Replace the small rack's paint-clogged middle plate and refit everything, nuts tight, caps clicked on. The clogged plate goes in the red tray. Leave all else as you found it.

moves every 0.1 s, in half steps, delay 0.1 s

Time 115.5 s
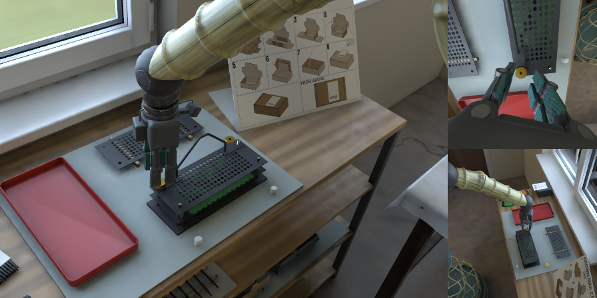C541 R484669423500600500534500406036e555528370

R499522503
R499530503
R499530503
R500524500
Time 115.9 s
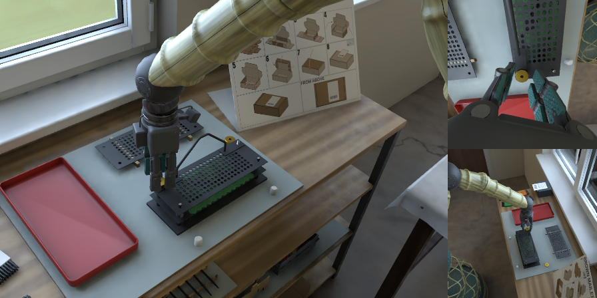C541 R484673423500600500534500406036e554530371

R500516500
hold
hold
hold
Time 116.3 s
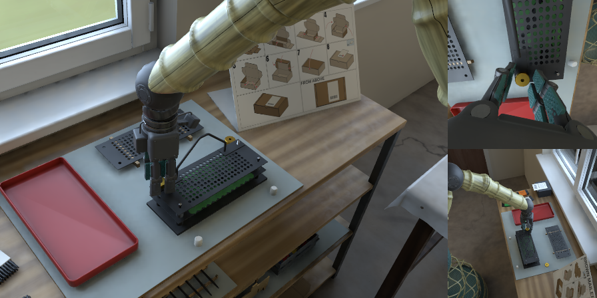C541 R484676423500600500534500406036e552532373

hold
R499500498500500500464
hold
hold
hold
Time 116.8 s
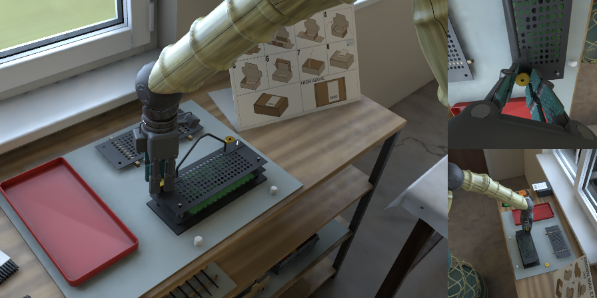C541 R484676423500600500534500406025e552532373

R502500499500490500500
R502500499500448500500
R502500499500408500500
R501500502500392500500e541494584
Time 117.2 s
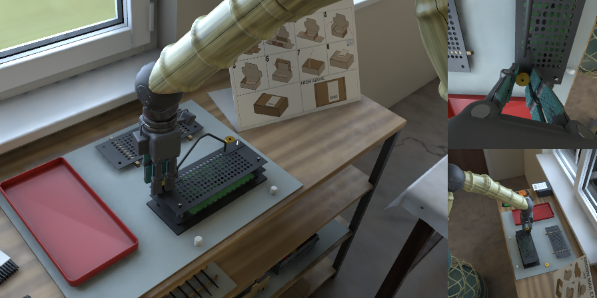C541 R484676423500600501557500418025e553531376

R501500502498390501500
R501500502498390501500
R501500502498392501500
R501500502500392500500e541514587
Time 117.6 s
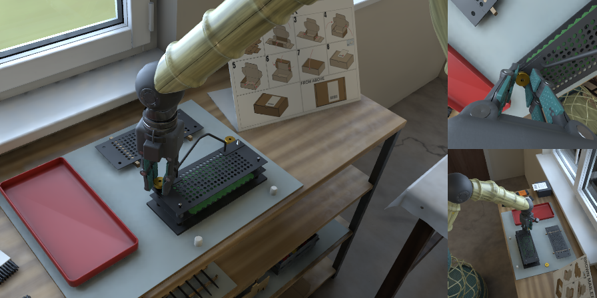C541 R484676423500600501599500488025e562530393

R499500503500392500500
R499500503497390499500
R499500503497390499500
R499500503500392500500e538532582
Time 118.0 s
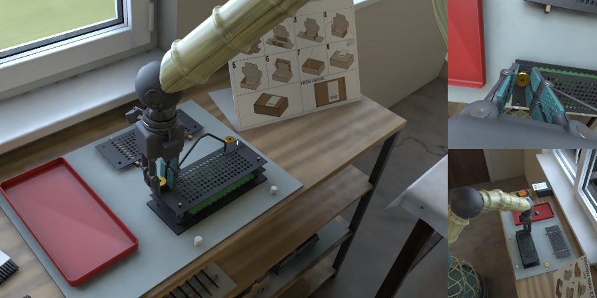C541 R484676423501600500576500565025e570534411

R499500503500392500500
R498500501498392501500
R500502500498390501500
R500502500498390501500e532548571
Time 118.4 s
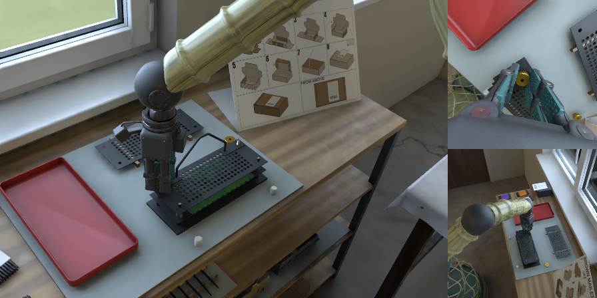C541 R484676423500600501504499600025e577541427

R500502500498392501500
R500502500497392499500e527552563
R500502500497390499500
R500502500497390499500
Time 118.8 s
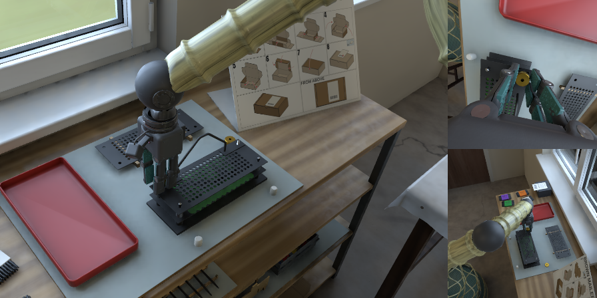C541 R484676423500600501429499570025e583551440

R500502500497392499500e517550548
R500502500499390498500
R500502500499390498500e514548538
R500502500499394498500
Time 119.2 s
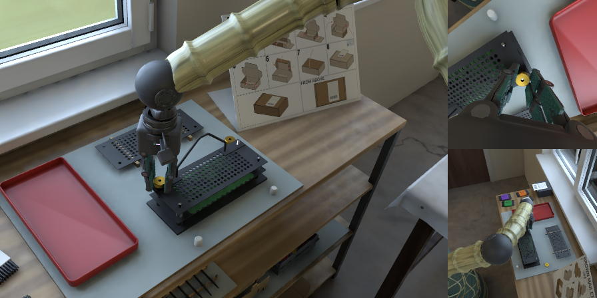C541 R484676423500600500400500494025e587561450

R500502500499396498500e509542529
R500502500499396498500
R500502500499400498500
R500502500499436498500e503524514
